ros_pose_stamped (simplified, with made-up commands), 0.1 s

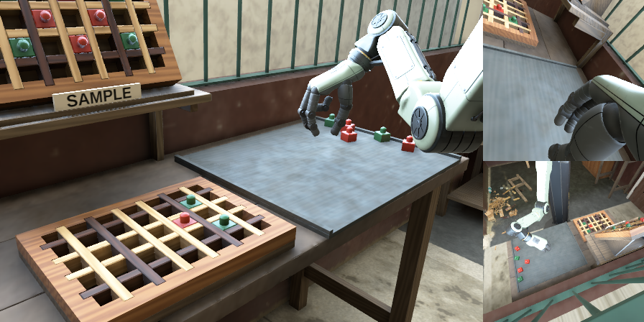R 610 83 89, -2 2 -100, 11 99 2, 29, tips 19 32 149, 31 80 150, 8 80 149, -14 48 79. Base. Camera -332 433 393, 92 -14 -37, -15 -99 3
pose: {position: {x: 0.6104, y: 0.0829, z: 0.0891}, orientation: {x: -0.054, y: -0.998, z: -0.011, w: 0.012}}
gripper: {position: 0.0290}
thumb: {thumb_x: 0.0194, thumb_y: 0.0320, thumb_z: 0.1490}
index: {index_x: 0.0311, index_y: 0.0802, index_z: 0.1502}
middle: {middle_x: 0.0082, middle_y: 0.0801, middle_z: 0.1494}
ring: {ring_x: -0.0137, ring_y: 0.0483, ring_z: 0.0793}
base: {forward: 0.0000, left: 0.0000, turn_left: 0.000}

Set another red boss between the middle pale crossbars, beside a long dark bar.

pose: {position: {x: 0.6462, y: 0.0484, z: 0.0900}, orientation: {x: -0.067, y: -0.998, z: -0.005, w: 0.009}}
gripper: {position: 0.0293}
thumb: {thumb_x: 0.0196, thumb_y: 0.0326, thumb_z: 0.1493}
index: {index_x: 0.0311, index_y: 0.0803, index_z: 0.1505}
middle: {middle_x: 0.0082, middle_y: 0.0799, middle_z: 0.1494}
ring: {ring_x: -0.0137, ring_y: 0.0483, ring_z: 0.0787}
